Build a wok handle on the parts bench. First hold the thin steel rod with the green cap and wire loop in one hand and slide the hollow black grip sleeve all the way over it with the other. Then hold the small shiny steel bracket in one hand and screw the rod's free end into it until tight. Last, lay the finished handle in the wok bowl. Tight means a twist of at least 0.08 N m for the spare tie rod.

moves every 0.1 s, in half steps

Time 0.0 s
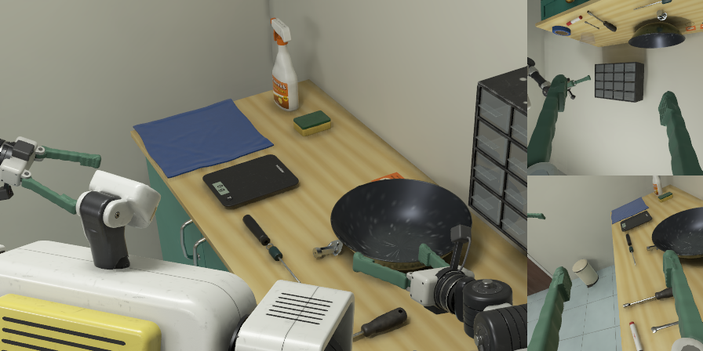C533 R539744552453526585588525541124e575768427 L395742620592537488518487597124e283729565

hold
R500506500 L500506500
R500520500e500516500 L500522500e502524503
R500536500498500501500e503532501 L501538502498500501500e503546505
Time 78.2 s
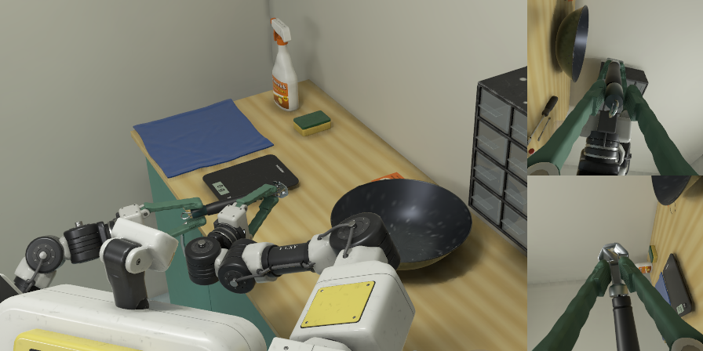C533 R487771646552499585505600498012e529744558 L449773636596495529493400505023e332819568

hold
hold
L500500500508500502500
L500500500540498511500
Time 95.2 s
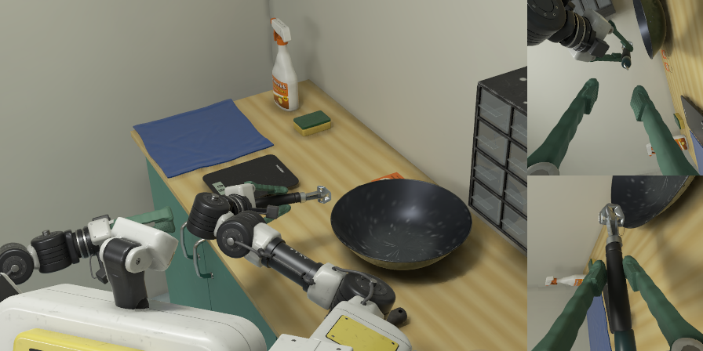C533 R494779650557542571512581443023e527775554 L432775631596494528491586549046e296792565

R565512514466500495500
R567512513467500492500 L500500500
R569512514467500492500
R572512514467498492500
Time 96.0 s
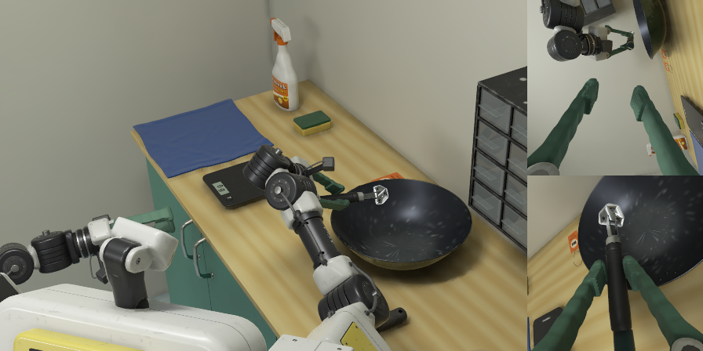C533 R528785656561566543521539410023e524775555 L432775631596494528491586549046e296792565

R590508508468492489500
R596508507469490491500
R599508508470488490500
R593508506472488489500
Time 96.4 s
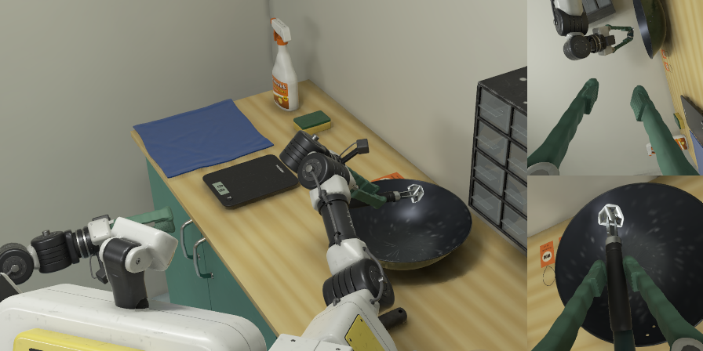C533 R549788658564570530530513406023e527767556 L432775631596494528491586549046e296792565

R578504504479490492500
R555502502485492495500
R528500499493496497500
R507498500
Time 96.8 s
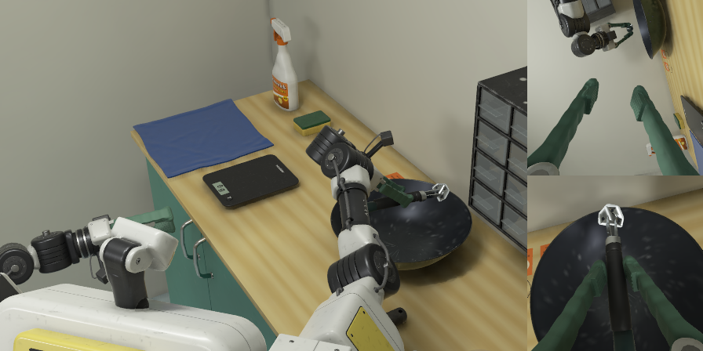C533 R561789659566571525536500407023e529760557 L432775631596494528491586549046e296792565

hold
hold
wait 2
R498498501
hold
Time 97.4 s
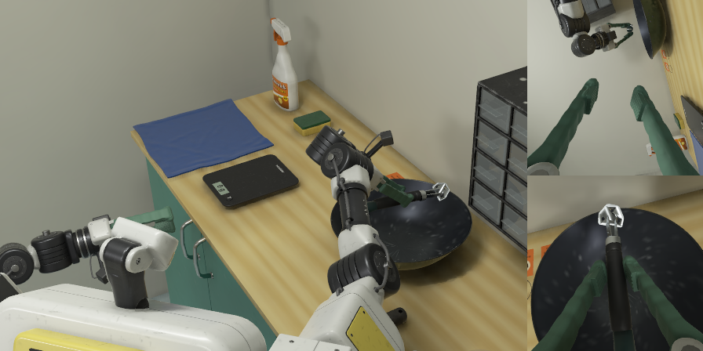C533 R561788659566571525536500407023e529760557 L432775631596494528491586549046e296792565

hold
hold
R501520502
R502544503
R503562505
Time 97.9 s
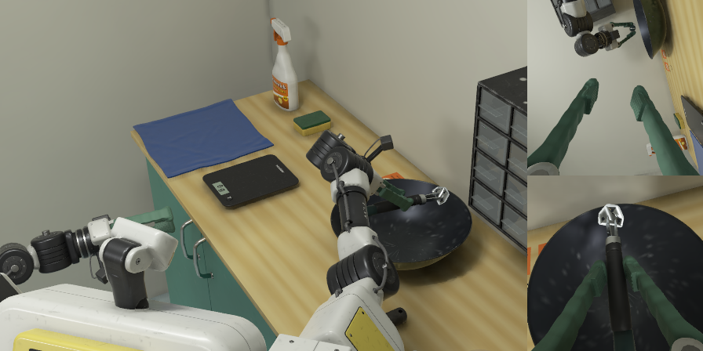C533 R561792659566571525536500407023e528761557 L432774631596494528491586549046e296792565

R505568504500498500500
R504570502
R503568501
R498558501
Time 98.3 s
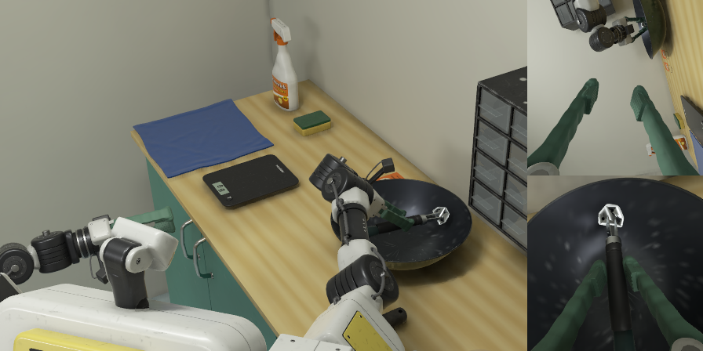C533 R562809660566571525536500407023e528767556 L432775631596494528491586549046e296792565

R498546501
R500530500
R500520500
R500510500
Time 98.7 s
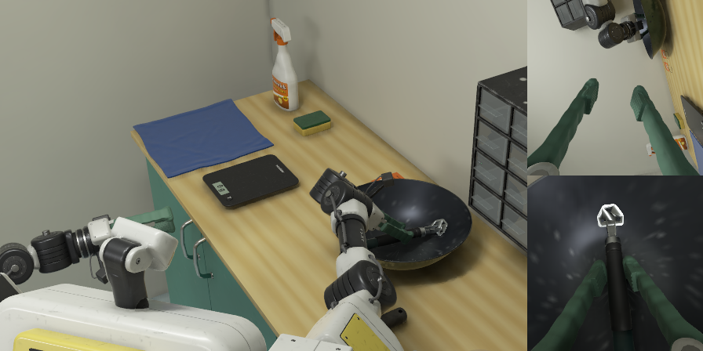C533 R562816660566571526536500407023e527769556 L432775631596494528491586549046e296792565

hold
hold
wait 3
R502502499
hold
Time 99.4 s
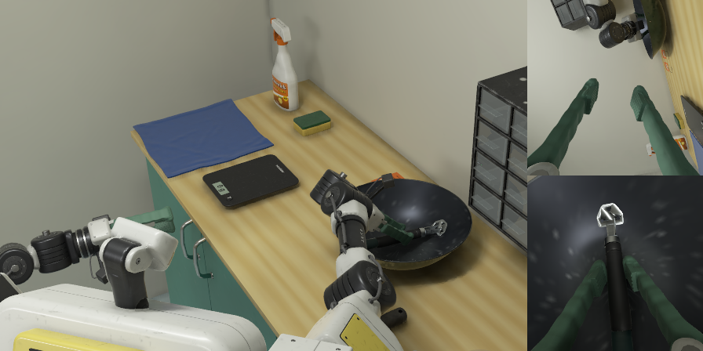C533 R562817660566571526536500407023e527769556 L432775631596494528491586549046e296792565

hold
hold
R500500500499500498522
hold
hold
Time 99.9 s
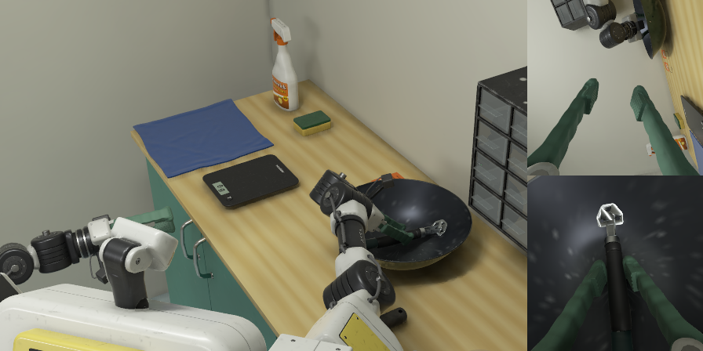C533 R562817660566570525536499407023e526769556 L432775631596494528491586549046e296792565

hold
hold
hold
hold
